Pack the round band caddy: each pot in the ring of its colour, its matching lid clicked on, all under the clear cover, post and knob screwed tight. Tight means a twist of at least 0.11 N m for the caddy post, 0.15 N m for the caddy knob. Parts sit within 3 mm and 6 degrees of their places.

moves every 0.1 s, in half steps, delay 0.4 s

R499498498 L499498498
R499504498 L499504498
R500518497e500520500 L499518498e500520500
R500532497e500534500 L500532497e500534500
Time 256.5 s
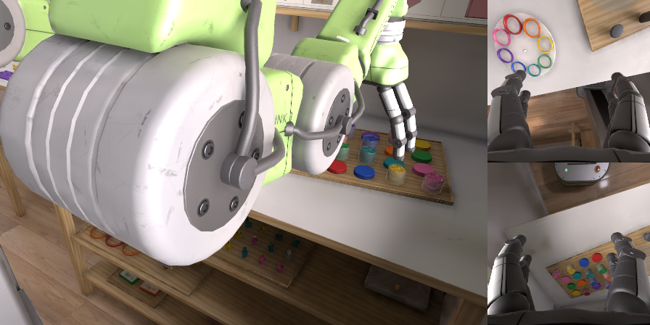C531 R547568381500600500431500572126t518426647i518574647m482574647r482426647e507533321 L462567456500600500569500428126t518574647i518426647m482426647r482574647e434532390

R499538498e500538500 L500536497e500538500
R499528498e500530500 L499528498e500530500
R499514498e500516500 L499514498e500516500
hold
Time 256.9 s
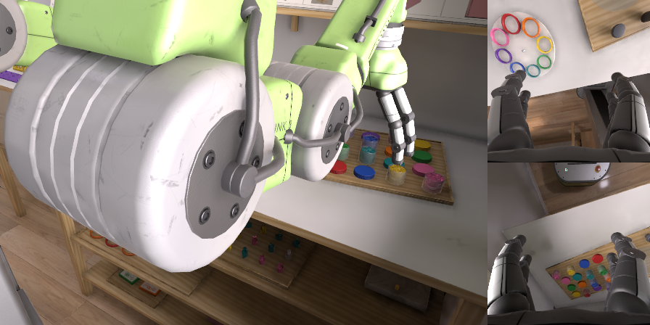C531 R547572381500600500431500572126t518426647i518574647m482574647r482426647e507537321 L462572456500600500569500428126t518574647i518426647m482426647r482574647e434536390

hold
hold
hold
hold
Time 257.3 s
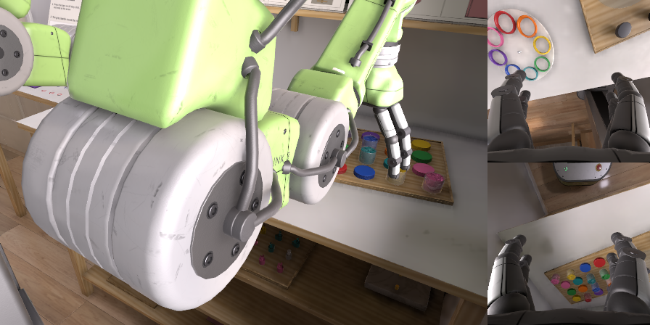C531 R547576382500600500431500572126t518426647i518574647m482574647r482426647e507541321 L462576456500600500569500428126t518574647i518426647m482426647r482574647e434540390

B504503509
B512510525
B520517543
B526522555
B528525559
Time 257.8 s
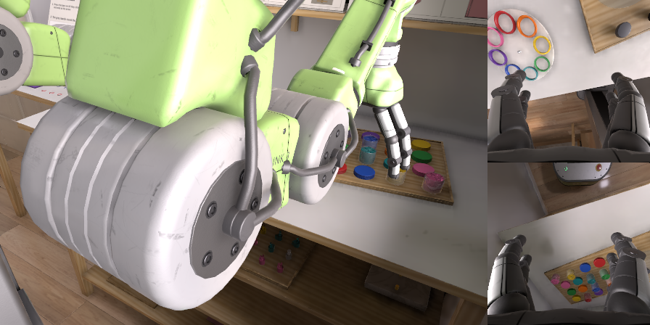C531 R547576382500600500431500572126t518426647i518574647m482574647r482426647e508541322 L462576456500600500569500428126t518574647i518426647m482426647r482574647e433540390

B527524557
B522520548
B515513534
B507506516
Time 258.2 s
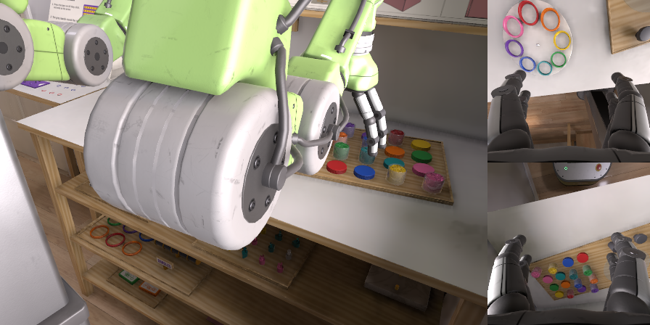C531 R539576407500600500421500562126t518426647i518574647m482574647r482426647e508541346 L445575469500600500579500438126t518574647i518426647m482426647r482574647e424540401

hold
R506498491
hold
hold
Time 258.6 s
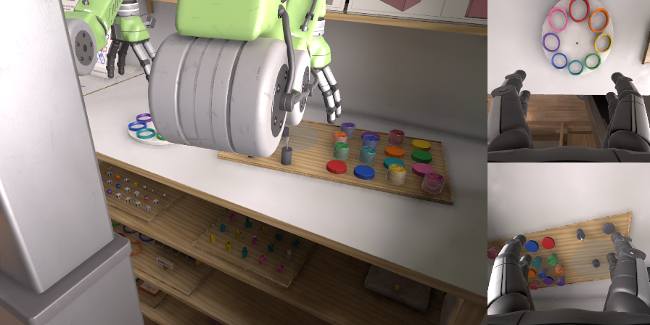C531 R527576431500600499414501551126t518426647i518574647m482574647r482426647e506541361 L426576481500600500586499449126t518574647i518426647m482426647r482574647e417540407

hold
hold
hold
hold
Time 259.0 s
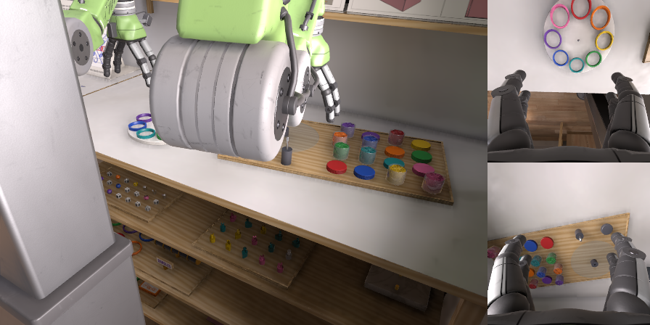C531 R528576429500600500414500551126t518426647i518574647m482574647r482426647e506541361 L427575479500600500586500449126t518574647i518426647m482426647r482574647e417540408

hold
R506506495t500502500i500498500m500498500r500502500 L504506499t500498500i500502500m500502500r500498500
R511514494t500505500i500495500m500495500r500505500 L508514504t500492500i500508500m500508500r500492500
R518526491500496500500 L509518506500506500500t500488500i500512500m500512500r500488500
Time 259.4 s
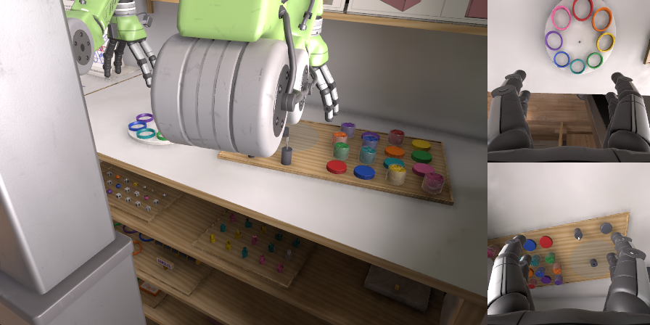C531 R528576430500600500414500551126t518426647i518574647m482574647r482426647e506541361 L427576480500600500586500449126t518574647i518426647m482426647r482574647e417540408

R528536487500490500500t500503501i500496501m500496501r500504501 L509518506500510500500t500489500i500511500m500511500r500489500
R536544481500488500500t500513503i500481504m500481504r500519504e505522486 L511518504500512500500t500492500i500511500m500511500r500489500
R539550478500490500500t500501501i500496501m500496501r500504501e502518483 L510518503500514500500t500494500i500511500m500511500r500489500e502508506
R540554477502490499500t500509501i500485502m500485502r500515502e501508492 L510518503502514499500t500495500i500511500m500511500r500489500e502512503
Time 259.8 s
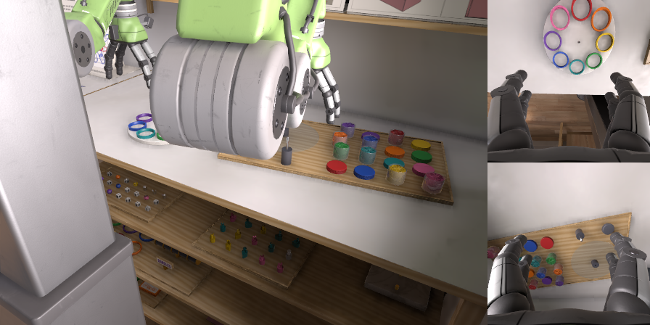C531 R530578429500600500414500551124t518430647i518570647m482570647r482430647e507543360 L428578480500600500586500448121t518568647i518432647m482432647r482568647e417542409

R539554478502488499500t500494498i500509497m500509497r500491497 L508516504502514499500t500495500i500511500m500511500r500489500
R534554482502488499500t500495498 L509518506500512500500t500493500i500511500m500511500r500489500
R528550487502490499500i500511497m500511497r500489497 L509518506500512500500t500492500i500511500m500511500r500489500
R514542492e501512494 L509518506500514500500t500491500i500511500m500511500r500489500e502508503
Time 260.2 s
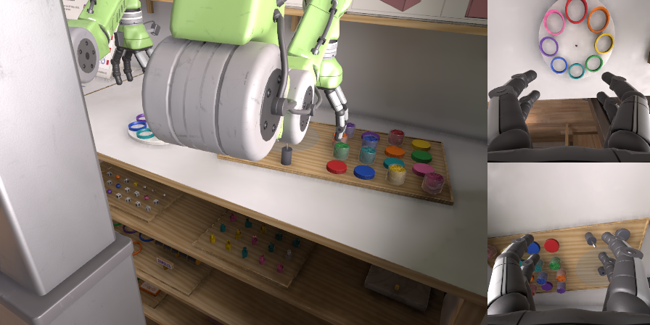C531 R538588425499600499410500543107t518436649i518559649m482559649r482441649e508547357 L430582482500600499580500440095t518557647i518446647m482446647r482554647e418545410

R504532495 L509518506502514499500t500491500i500512500m500512500r500488500e503504500
R498522497 L510518503502512499500t500491500i500511500m500511500r500489500
R499512498 L510518503500512500500t500491500i500505500m500505500r500495500
R499504498 L509516506500512500500t500488500i500504500m500504500r500496500
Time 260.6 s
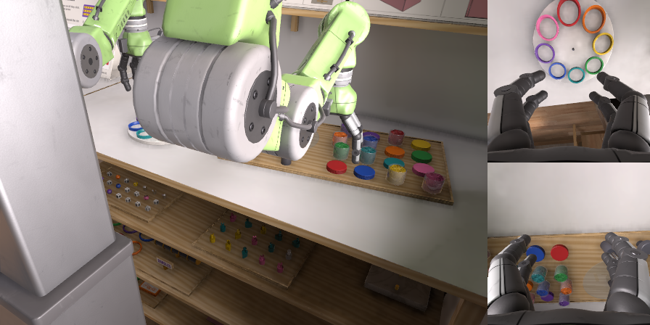C531 R545600422499600500407499536118t518432647i518566647m482566647r482434647e508551355 L432586483500600499574500432073t518548647i518459647m482459647r482541647e419547411

L509518506501512502500t500497499i500506499m500506499r500494499e502504503
L509518506503514500500t500488497i500521494m500521494r500479494
L508518504502514499500t500496500i500501500m500501500r500499500
L508518504502512499500t500491499i500507498m500507498r500493498
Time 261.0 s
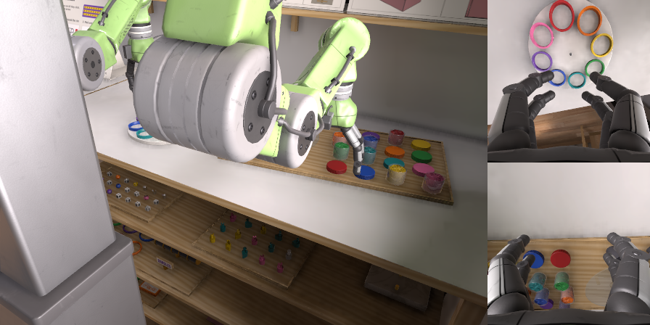C531 R545605422500600500407500536120t518432647i518567647m482567647r482433647e508553355 L435591485500600499567499425051t518536647i518470647m482470647r482530647e419549412

L510518503500512500500t500501501i500490502m500490502r500510502
L511516504500512500500
L509518506500514500500
L509518506502514499500
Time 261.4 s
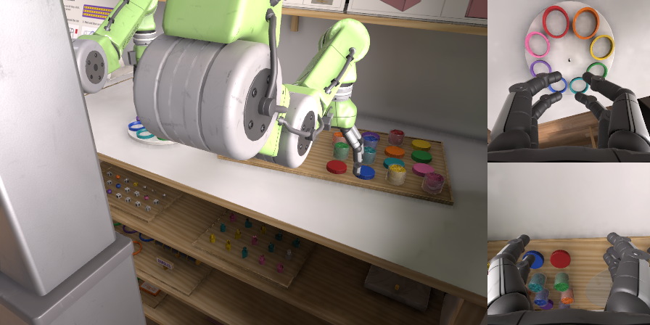C531 R545605422500600500407500536120t518432647i518567647m482567647r482433647e508552355 L437595486500600500559500419031t518527646i518480645m482480645r482520645e420551413

L511518504502512499500
L508516504500512500500
L508516504500512500500
L507514502500508500500
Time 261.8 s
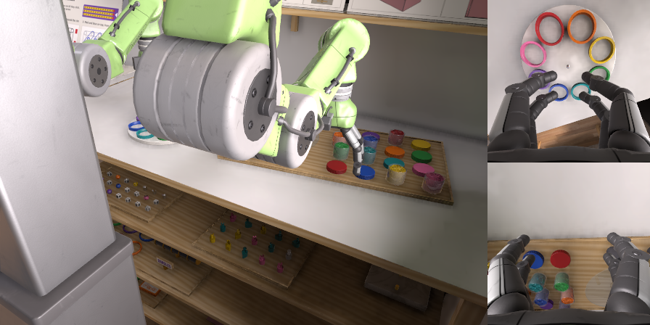C531 R545605422500600500407500536120t518432647i518567647m482567647r482433647e508552355 L439599488500600500550500413038t518527646i518473646m482473646r482527646e421553414

L505510504
L503506500
L502502499
hold
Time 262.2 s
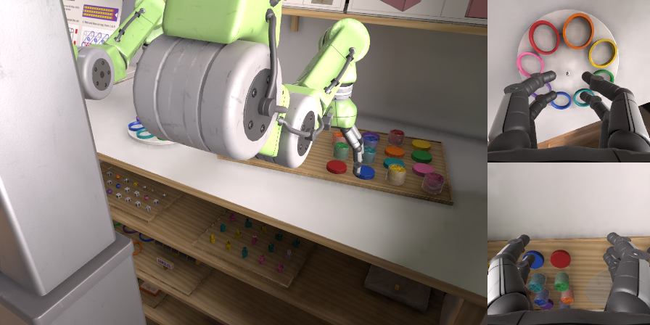C531 R545605422500600500407500536120t518432647i518567647m482567647r482433647e508552355 L441603489500600500542500409039t518527646i518473646m482473646r482527646e421554416

hold
hold
hold
hold
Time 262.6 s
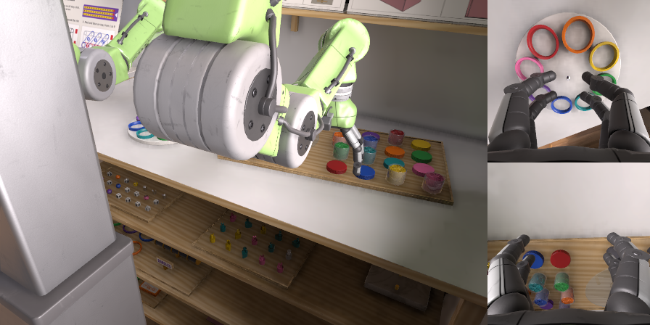C531 R545605422500600500407500536120t518432647i518567647m482567647r482433647e508552355 L442605489500600500542500409039t518527646i518473646m482473646r482527646e422555416

L498498497
hold
L500498497
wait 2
R496512498 L497512500
R494526499 L497528500
R497530500 L499530498
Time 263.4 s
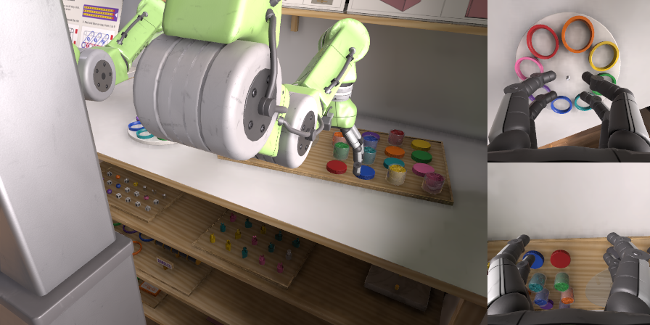C531 R545605422500600500407500536120t518432647i518567647m482567647r482433647e508552355 L442605489500600500542500409039t518527646i518473646m482473646r482527646e422555416

R500528500 L500524500
R500526497 L499518498
R499520496500500500500 L499512496
R499512498 L502504493
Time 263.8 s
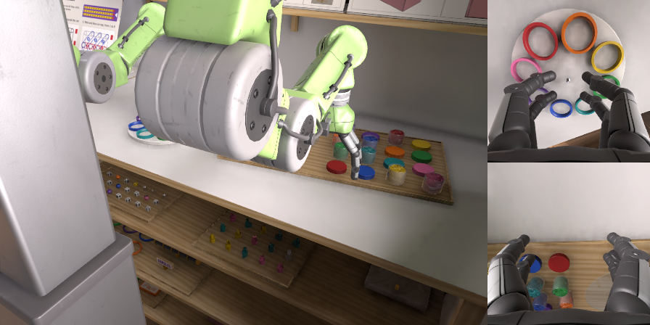C531 R544609422500600500407500536120t518432647i518567647m482567647r482433647e507554355 L441610489500600499542499409039t518527646i518473646m482473646r482527646e421556416

R499508498 L505502486i500499501
R498502494e498514497 L509502478m500500501e500500493
R495502486 L513502470
R493502478 L517504460i500504499
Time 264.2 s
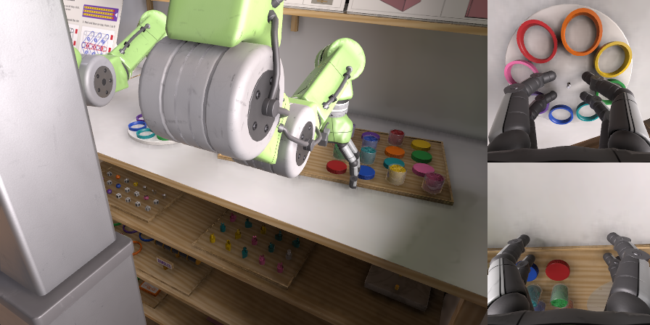C531 R544614422500600500407500536120t518432647i518567647m482567647r482433647e507556354 L441612489500600500542500409040t518527646i518472646m482472646r482527646e421557415

R490502470 L521504451t500503501i500506500r500502501
R486500458 L523502447i500504500r500505502
R483500450 L523502447t500506501i500501500m500501499r500506502
R479502443 L523504447i500499500r500508502
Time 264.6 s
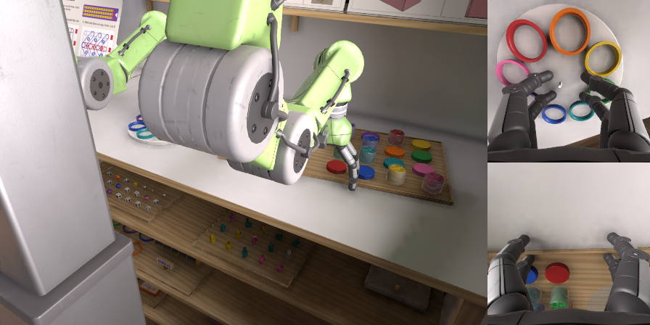C531 R543614420500600500407500536120t518432647i518567647m482568646r482432646e506558352 L444612484500600501542501409038t518524646i518470647m482472647r482523645e421558410

R477502440 L521504449t501504501r500511503
R476502438 L521504449r500512503
R477502440m500500501r500500501 L521504449r500514503
R481502449 L521504454r500514503
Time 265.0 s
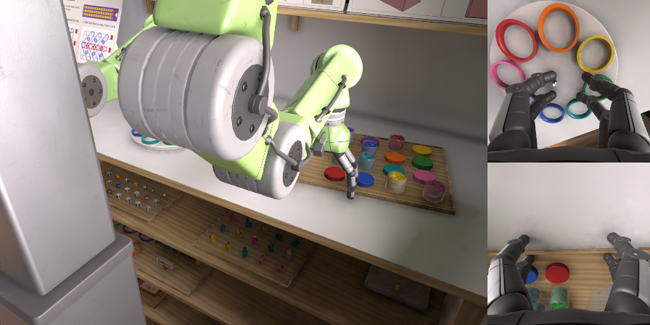C531 R540614410500600500407500536120t518432647i518567647m482568646r482432646e501558343 L448612474500600500542500409038t518527646i518473647m482472646r482521645e420558403

R486502458 L517504460r500515502
R490502470 L514504469t499502500r500515502
R494502482 L509504478r500515502
R498498494 L503500490t499501500r500515502
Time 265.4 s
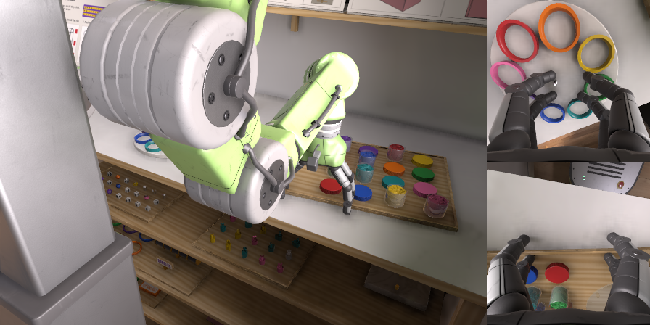C531 R535614398500600501407500536120t518432647i518567647m482568647r482432647e495558332 L452612465500600500542500409041t519529647i518472647m482472646r482523646e418558396

R500492500 L498494501t500500499
R500480500m500500499r500501499 L498482504t500499500
R502468499r500500499 L500468503502500499500t500498500
R500462497 L497458502t500498500r500502500
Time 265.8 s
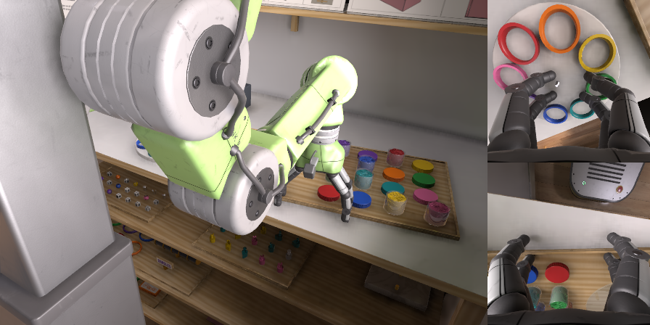C531 R533614395500600500407500536120t518432647i518567647m482568647r482432647e493557329 L454612461500600500542500409042t518531647i518472647m482472646r482527647e417557394

R499462498 L496456505r500492499
R499466498 L498464504r500490499
R500474500 L498474501r500492499
R500484500 L498484501
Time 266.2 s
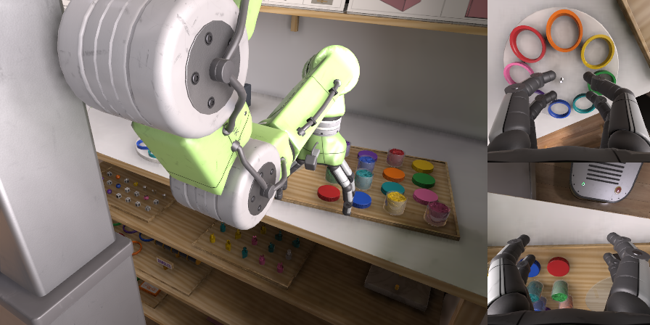C531 R534608394500600500407500536120t518432647i518567647m482568646r482432646e493555330 L454606462500600500542500409041t518529647i518472647m482472646r482539648e417555395

R500490500 L500492500
hold
L499498498r500499500
R499500498
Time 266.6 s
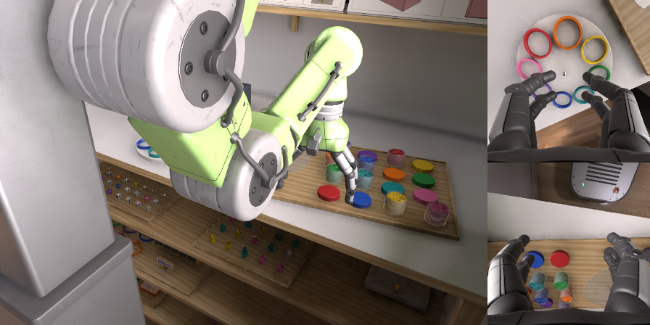C531 R533602395500600500407500536120t518432647i518567647m482568646r482432646e493553330 L453600463500600500542500409040t518528647i518472647m482472646r482529647e418552396

hold
Rt500503500i500497500m500496500r500504500 L500498500
R502498506t500508500i500492500m500491500r500509500 L505494506500496500500
R506496515t500511500i500488500m500487500r500513500 L506490515500494500500
R512494526t500509500i500488500m500488500r500512500 L508484527500492500500
R518490537t500506500i500488500m500487500r500513500 L505476536500488500500
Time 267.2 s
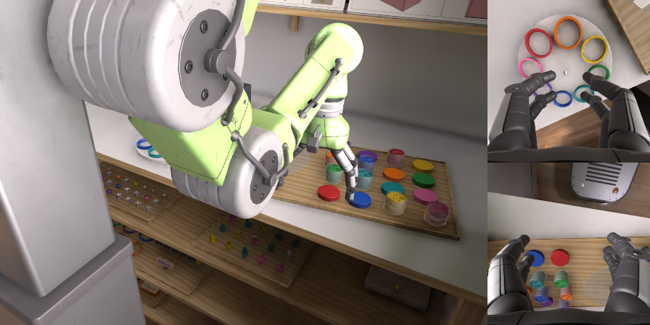C531 R534602395500600500407500536118t518433647i518567647m482567646r482433646e493552330 L453599463500600500542500409040t518528647i518472647m482472646r482528647e418552396

R519490541t500505500i500488500m500487500r500513500 L492468549500482500500
R517490540t500506500i500488500m500487500r500513500 L471464555500478500500
R518490537t500507500i500488500m500488500r500512500 L448468547500478500500
R516490538t500508500i500488500m500488500r500512500 L433474534502478499500
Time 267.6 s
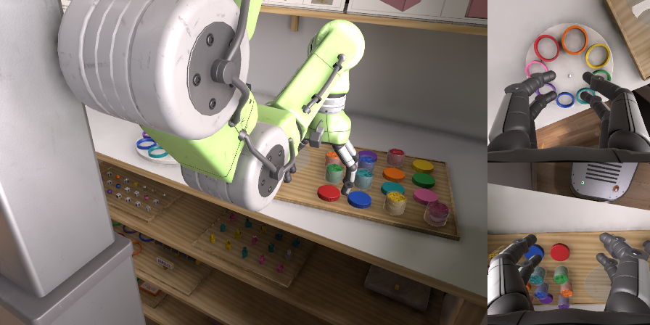C531 R536600400500600500407500536092t518444647i518552647m482552646r482448646e497553336 L455596469500600500548500412040t518528647i518472647m482472646r482528647e420549402

R516490538t500509500i500490500m500495500r500505500 L423478524503478500500
R518490537t500510500i500495500m500495500r500505500 L419484516501478502500
R518490537t500510500i500496500m500497500r500503500 L418488512501476502500
R518490537t500500499m500498500r500502500 L420490508501476502500
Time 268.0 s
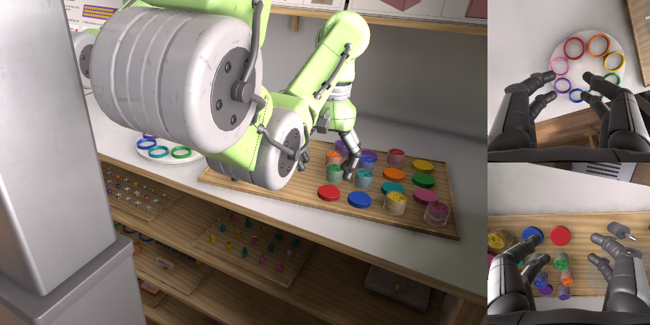C531 R540599409500600499407500536069t518453647i518538647m482537646r482463646e502552345 L445589479501600500562499422040t518528647i518472647m482472646r482528647e421545408

R519492538t500508498i500486497m500486497r500514497 L418492504498478501500
R519492538t500503500i500499500m500499500r500501500 L417492503498478501500
R517492540t500505501e519486536 L417494500501478502500
R516496538t500502501 L416496498501478502500
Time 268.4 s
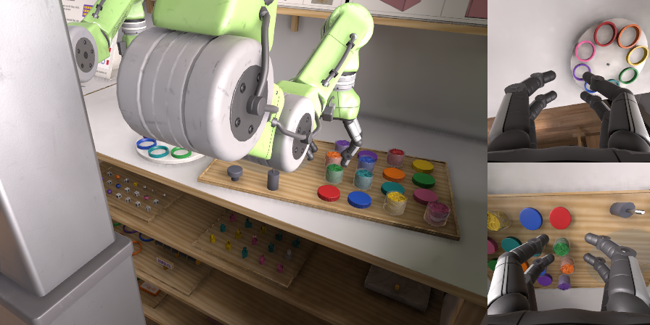C531 R544597418500600499407500536053t518463647i518532647m482532646r482468646e507551353 L427586483501600500575500434040t518528647i518472647m482472646r482528647e417543408

R518498537 L418496497501478502500
R518502537 L416496496500476503500
R517512532 L418496494500476503500
R512522526 L421498495501478502500
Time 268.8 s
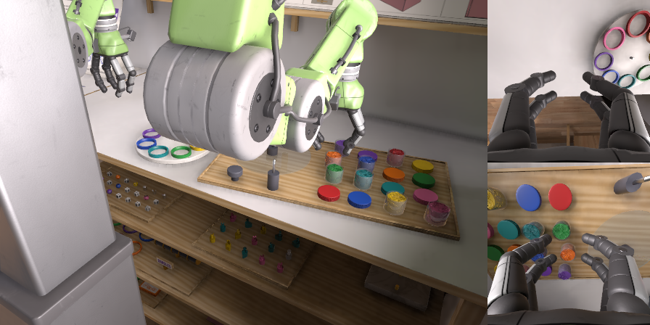C531 R549596427500600499407500536046t518468647i518530647m482530646r482470646e512548362 L409585483501600500585499447040t518528647i518472647m482472646r482528647e413542409

R506526515 L436498496501484502500
R502526503 L454498495500488500500
R500520497 L471498495498492501500
R499512496 L482498496500494503500
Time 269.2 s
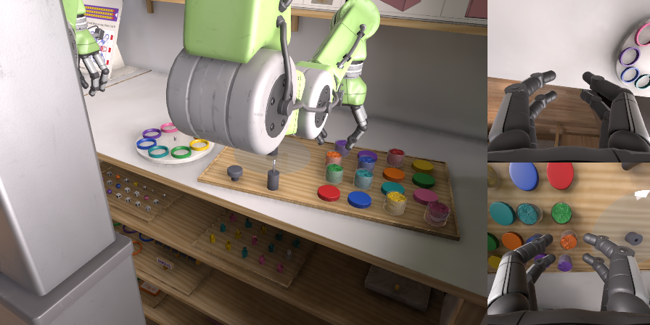C531 R552599435499600499407500536046t518469647i518530647m482531646r482469646e515549369 L390585483501600500593500463040t518528647i518472647m482472646r482528647e410541410

R500506497 L490498497
hold
hold
hold
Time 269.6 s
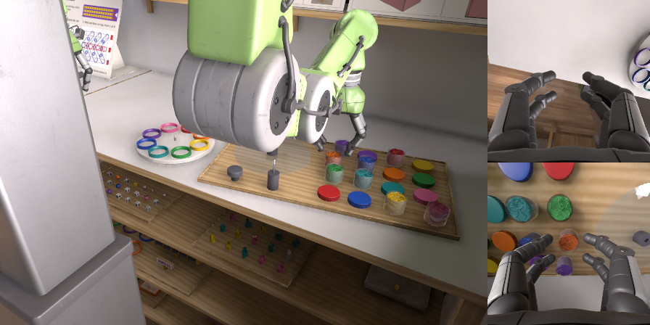C531 R552603435500600500407500536046t518469647i518530647m482531646r482469646e515551369 L383585482500600500595500470040t518528647i518472647m482472646r482528647e407540412

hold
R500514497t500503500i500497500m500498500r500502500
R500528497t500509500i500491500m500492500r500508500
R500526497t500513500i500488500m500488500r500512500
R499516498t500512500i500488500m500488500r500512500
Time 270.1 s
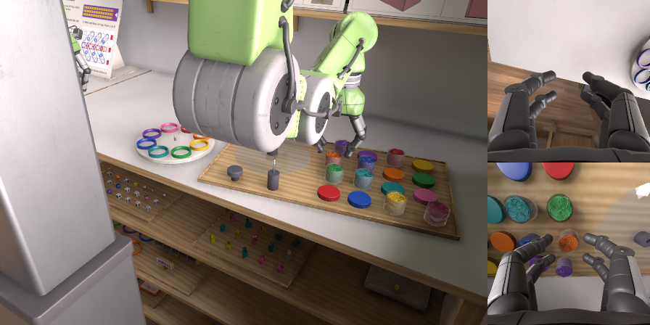C531 R552604435500600500407500536046t518469647i518530647m482531646r482469646e515551369 L382585482500600500596500470040t518528647i518472647m482472646r482528647e407540412

R499508498t500506500i500495500m500495500r500505500
R500502497t500501500i500496500m500495500r500505500 L500498497
R500502497t500505498i500493498m500493498r500506498
Rt500510496i500486495m500487495r500513495
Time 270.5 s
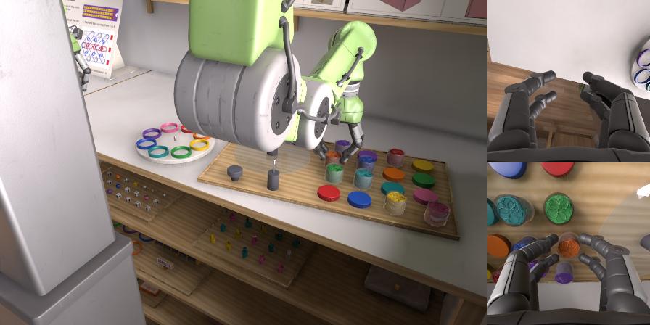C531 R552609435500600500407500536023t518481647i518520647m482521647r482479647e515553368 L382585482500600500595500470040t518528647i518472647m482472646r482528647e407540412

Rt500514494i500482492m500482492r500518492
Ri500481492m500482493r500518493
R500498497m500482493
R500490497
R499480498500498500500
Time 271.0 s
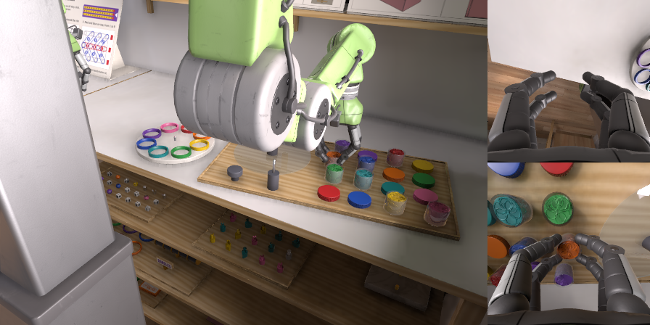C531 R552609435500600500407500536018t519483646i518517646m482518646r482482646e515554368 L382585482500600500595500470040t518528647i518472647m482472646r482528647e407540412

R494466502500494500500
R485454504500490500500
R467448513500486500500
R444450522500486500500
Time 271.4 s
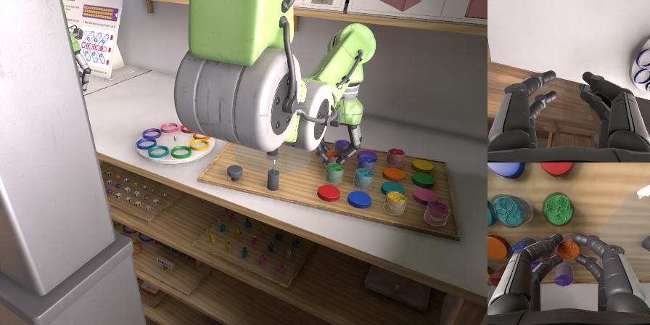C531 R552608435500600500407500536016t519484646i518516646m482517646r482483646e515553368 L383585482500600500595500470040t518528647i518472647m482472646r482528647e407540412

R426460531500486500500
R415474534500486500500
R412486536498488501500
R411494538498486501500
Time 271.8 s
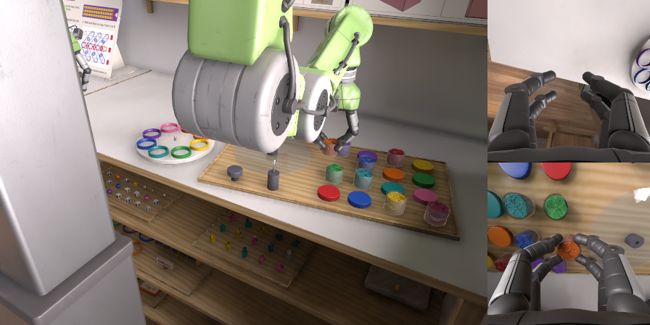C531 R547598438500600500404500528016t519484646i518516646m482517646r482483646e513549370 L383585482500600500595500470040t518528647i518472647m482472646r482528647e408540412

R409496539501486502500
R409498536501486502500
R409498536501486502500
R411498538501488502500
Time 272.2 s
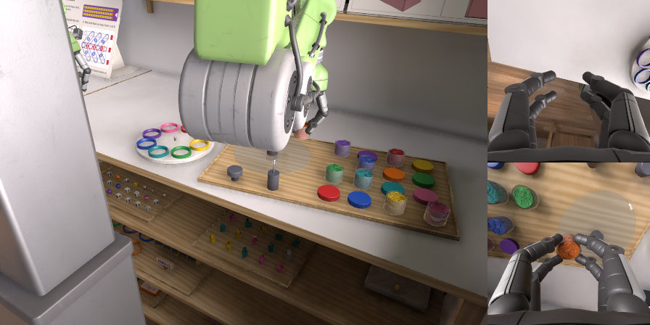C531 R528594446501600499402501518016t519484646i518516646m482517646r482483646e508547374 L382585482500600500595500470040t518528647i518472647m482472646r482528647e408540412

R411498538501488502500e470490533
R412498536501486502500e468486534
R412500536501486502500e467484535
R409502536501486502500
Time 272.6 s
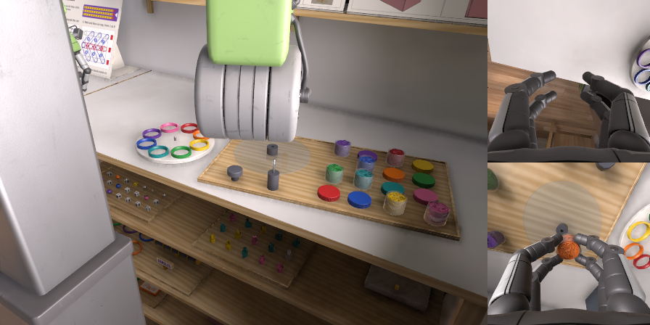C531 R508593455501600499400501507016t519484646i518516646m482517646r482483646e502546381 L382585482500600500595500470040t518528647i518472647m482472646r482528647e408540411

R412504536501486502500
R420510533504486502500
R437520526504486502500
R455530517501488502500
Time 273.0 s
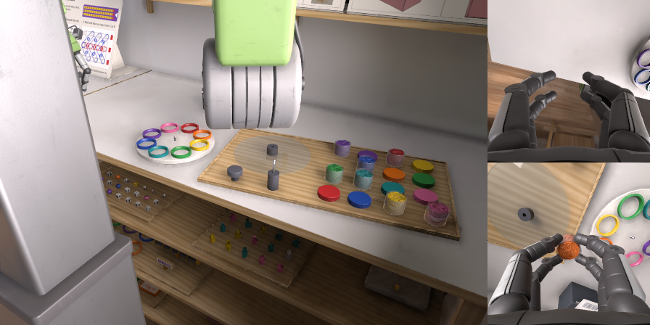C531 R488594464501600499400501497016t519484646i518516646m482517646r482483646e494543390 L382585482500600500595500470040t518528647i518472647m482472646r482528647e408541411

R479532509
R496530501
R503522498
R503512498
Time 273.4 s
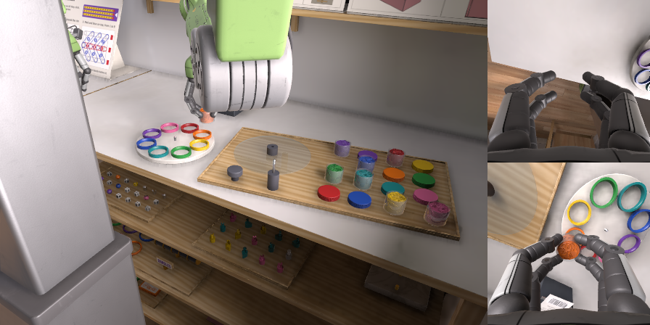C531 R472598471501600499401501486016t519484646i518516646m482517646r482483646e487541396 L382585482500600500595500470040t518528647i518472647m482472646r482528647e408541411

R503504498503498500500
hold
hold
R500498497
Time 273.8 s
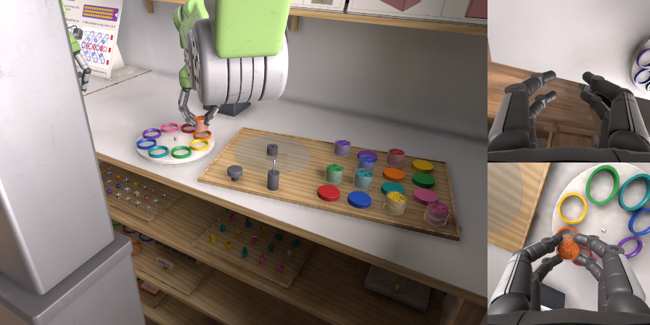C531 R470603471500600499401500485016t519484646i518516646m482517646r482483646e487543397 L383585482500600500595500470040t518528647i518472647m482472646r482528647e408541411

hold
hold
hold
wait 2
R503504498
